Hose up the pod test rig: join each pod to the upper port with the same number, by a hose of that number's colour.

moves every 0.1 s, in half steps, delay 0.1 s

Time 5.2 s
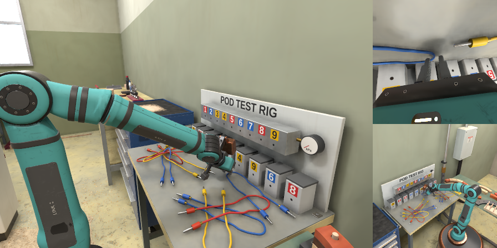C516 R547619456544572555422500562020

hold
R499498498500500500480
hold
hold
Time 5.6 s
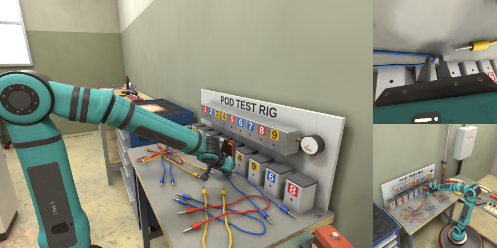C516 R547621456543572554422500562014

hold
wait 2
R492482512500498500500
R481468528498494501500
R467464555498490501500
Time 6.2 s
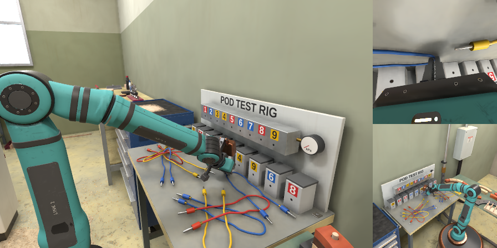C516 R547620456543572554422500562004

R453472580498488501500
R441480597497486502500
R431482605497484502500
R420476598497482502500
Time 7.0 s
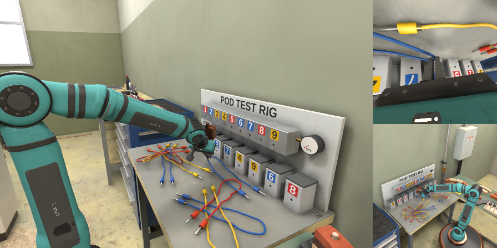C516 R527611483533575557413501549004

R417432485498486501500
R445454485
hold
R492492497
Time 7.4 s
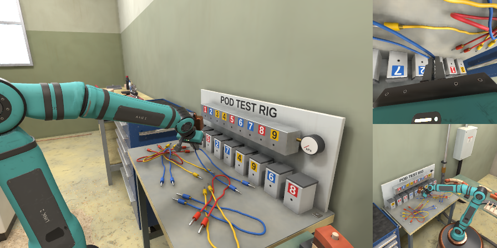C516 R513600482528576558409500542004

hold
hold
hold
hold
R498476490496508502500
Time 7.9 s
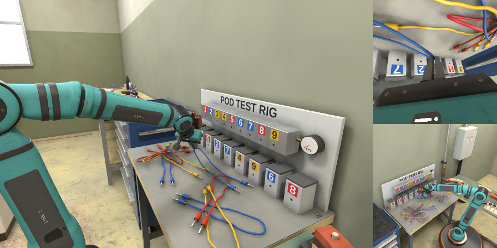C516 R512599482527576559409500542004

R498454481493516503500
R498424468488526508500
R502408454485534510500
R507400442483538511500
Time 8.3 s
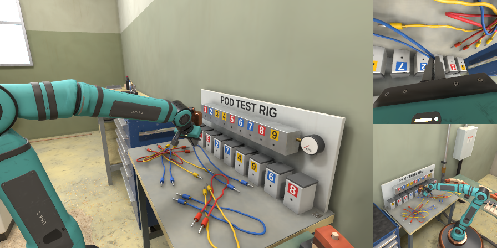C516 R512594480529579554412500548004

R513402429483540510500
R520406420484542511500
R524410413484542512500
R525418414485540513500
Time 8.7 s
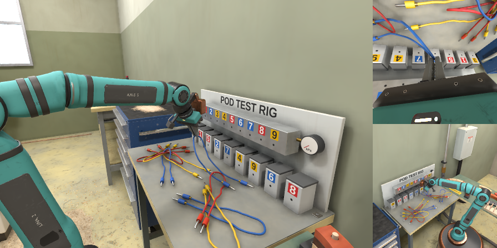C516 R514578469534585540425500566004

R524430419487536513500
R517452445491526510500
R509474469
hold
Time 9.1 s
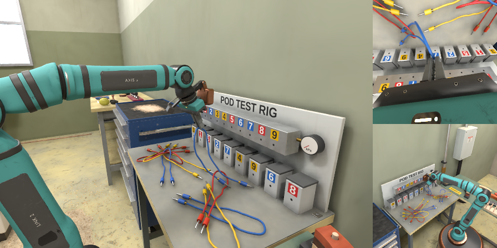C516 R518566456535590526440500580004

hold
hold
hold
R499480492500494500500
R499462480499490502500
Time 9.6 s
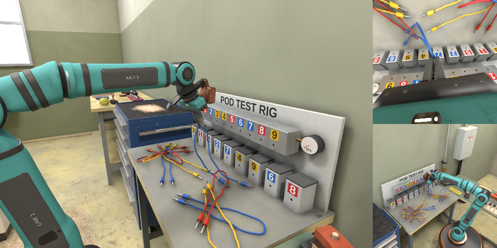C516 R519565455534591524442500582004

R502436467498484503500
R505420456496478505500
R513410447496474505500
R524406440495472506500
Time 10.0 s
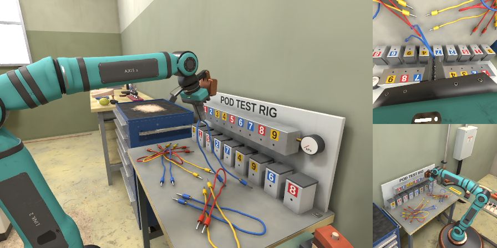C516 R519555450530592526434500576004

R536410433495472506500
R547416432494472506500
R550428434496474504500
R547440441494476502500
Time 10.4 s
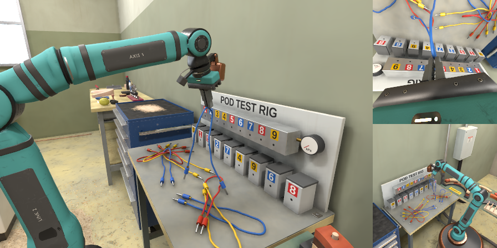C516 R526540439523593528423499564004

R532460459496484501500
R516478478
R504492492
hold
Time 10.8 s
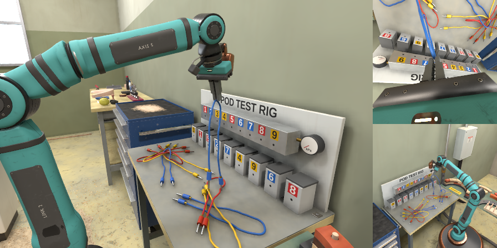C516 R531534433519594528418500557004

hold
hold
hold
hold
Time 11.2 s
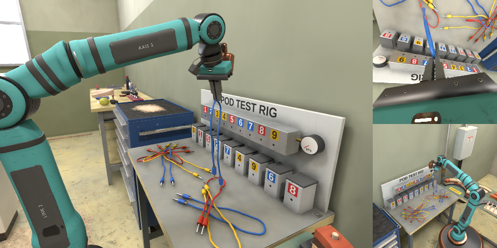C516 R531534433519594528418500557004

hold
hold
hold
hold
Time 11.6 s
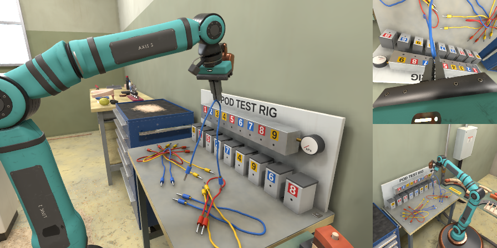C516 R531534433519594528418500557004

hold
hold
hold
hold
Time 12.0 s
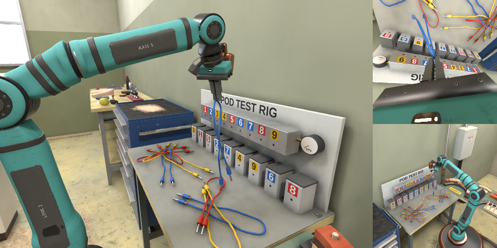C516 R531534433519594528418500557004

hold
hold
hold
hold
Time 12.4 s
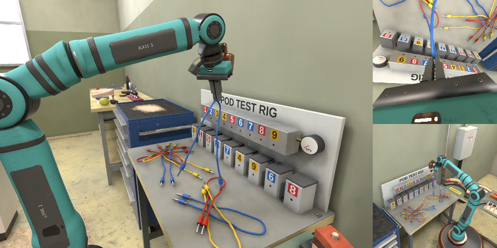C516 R531534433519594528418500557004

hold
hold
hold
hold
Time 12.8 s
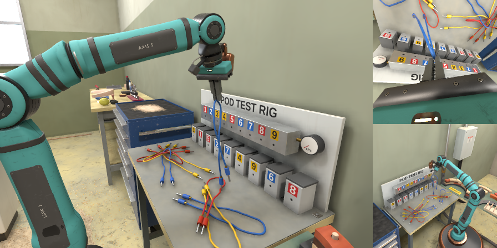C516 R531534433519594528418500557004

hold
hold
hold
hold
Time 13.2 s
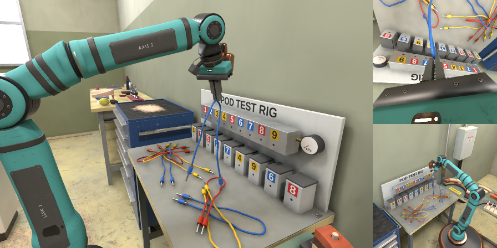C516 R531534433519594528418500557004

hold
hold
hold
hold
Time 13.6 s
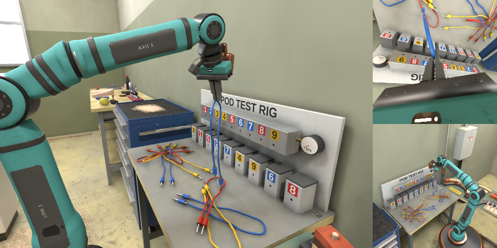C516 R531534433519594528418500557004

hold
hold
hold
hold
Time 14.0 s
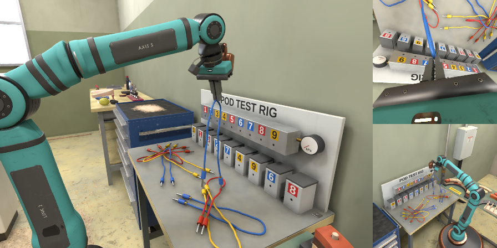C516 R531534433519594528418500557004

hold
hold
hold
R510494493505484497500
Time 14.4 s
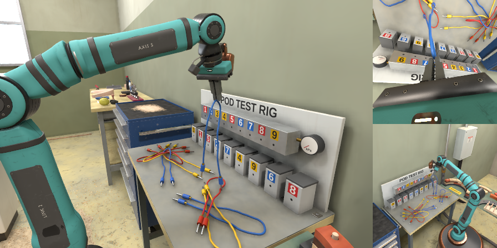C516 R531534433519594528418500557004

R523490487513470494500
R533488481518458491500
R536488479520456491500
R536488477521454492500
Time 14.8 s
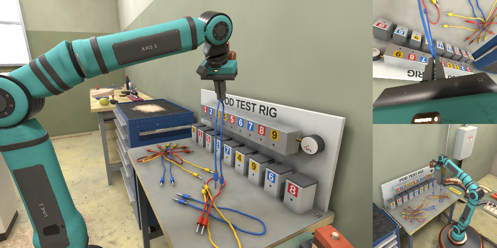C516 R535533431517591537409500542004

R538490477519454494500
R540492475520454495500
R539494475520454497500
R541494473520454498500
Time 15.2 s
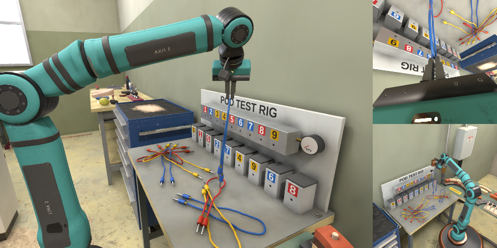C516 R541532428510586549402500520004

R541496472520454499500
R540500471520454501500
R540502472520454502500
R536504474520454503500
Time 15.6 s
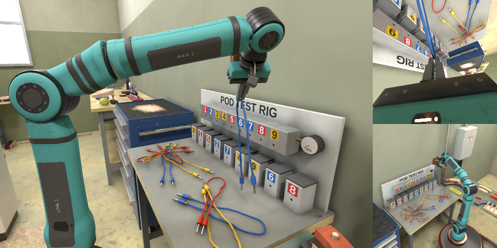C516 R549532422494579561400500490004

R534504474518454504500
R531508476513454505500
R530510473505454503500
R528514474492458497500
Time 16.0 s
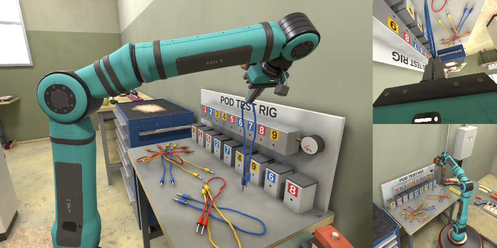C516 R555533418476573564407500464004

R523522475482462490500
R510540476486472493500
R490560481497480498500
R455574493513492510500
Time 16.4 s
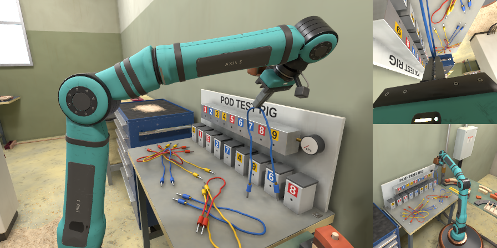C516 R559538414466577553416500446004

R422578509525504516500
R394576520523512513500
R384576523513518506500
R381576524502522501500
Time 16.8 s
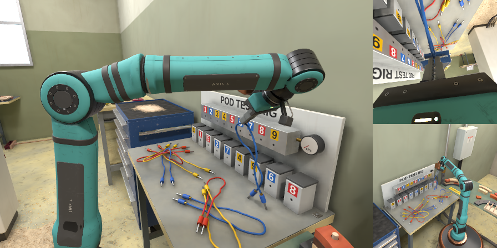C516 R547551415461568562415500447004

R381576519497528498500
R381578516495532497500
R384580513495536497500
R387584513495538498500
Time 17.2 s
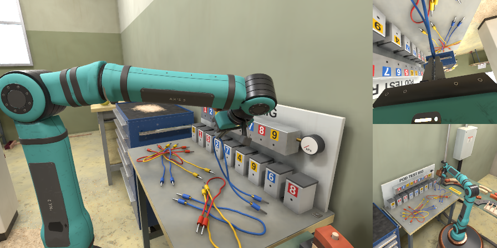C516 R527565419472569567408500462004

R391588511494540500500
R393594512492538498500
R400600511492538498500
R406606512492538498500
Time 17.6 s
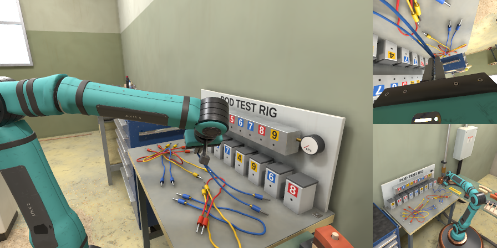C516 R509580421488571569401500483004

R413610512492538499500
R419616511494536499500
R426618510494536500500
R440614505494532500500
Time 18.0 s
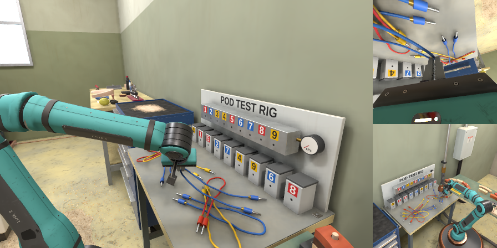C516 R495599423503574568400500504004

R454604503494528500500
R472586499496518500500
R484568499498510500523
R493542497
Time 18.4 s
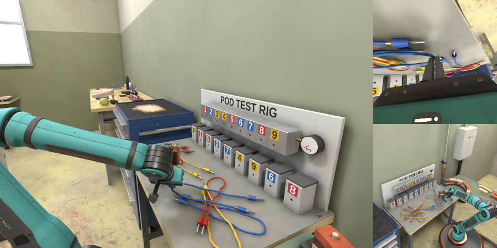C516 R488616424512575564402500519004

hold
hold
hold
R500498500
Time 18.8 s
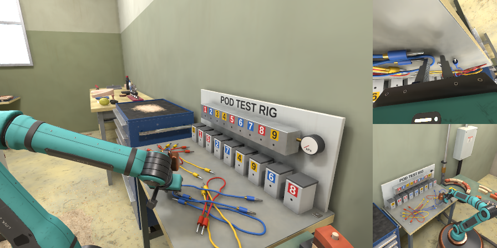C516 R487620424513576564402500520027

hold
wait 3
R502498498
hold
R502500498
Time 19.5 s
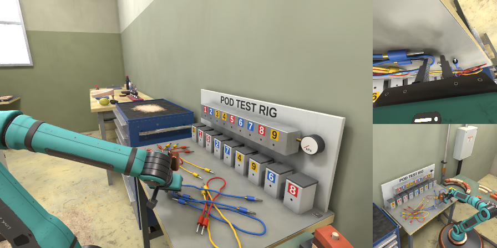C516 R487620424513576564402500520027

hold
hold
R500474510
R501450524500502500500
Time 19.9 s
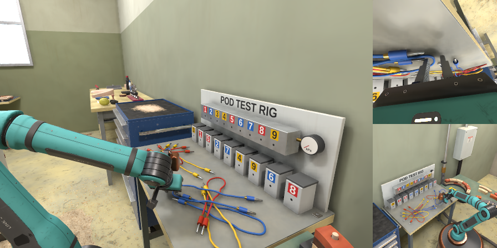C516 R487620424513576564402500520027

R502436551500510500500
R504442571500518500500
R506452585502526500500
R508464589502530500500
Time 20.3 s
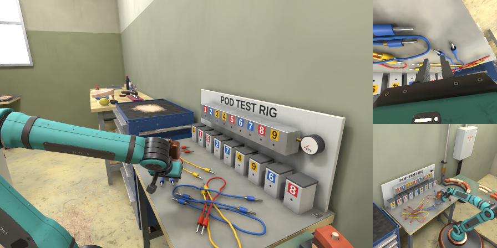C516 R488611433517576563403500526027

R507470590502532499500
R508476590502534499500
R508478591502534499500
R509478593502536499500
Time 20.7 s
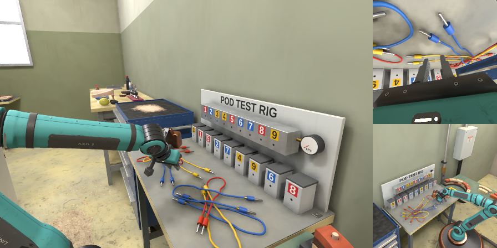C516 R489606447528576558410500544027

R507480593500538500500
R509482594500538500500
R508482595502538499500
R507484597502540499500
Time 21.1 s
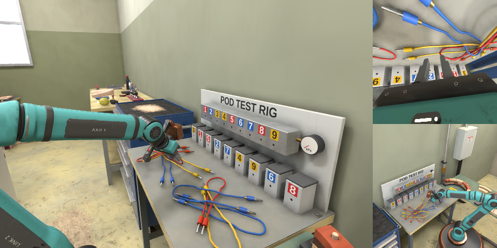C516 R491603463540577550421500562027

R507484596502540499500
R506484601501544499500
R507484606503546500500
R508484614503548500500
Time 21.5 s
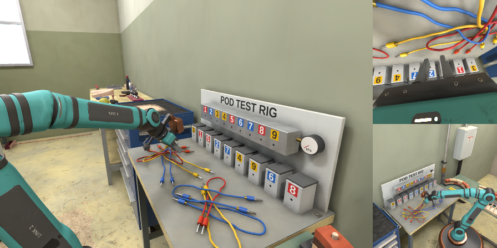C516 R492601479551577540438500579027

R508484618503548500500
R507486623500548500500
R507488622500546500500
R506498613500540500500
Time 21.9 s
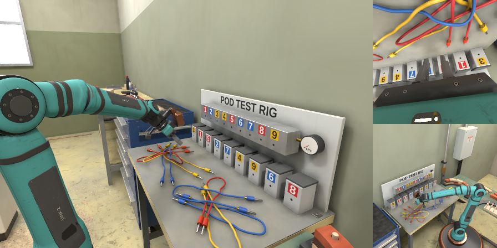C516 R494599499559577525462500592027

R504506593500530500500
R501506559501518498500
hold
hold
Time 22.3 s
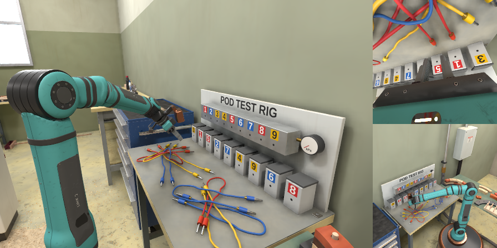C516 R494600514563577514478500598027

R500498498
hold
hold
R515514499499494504500
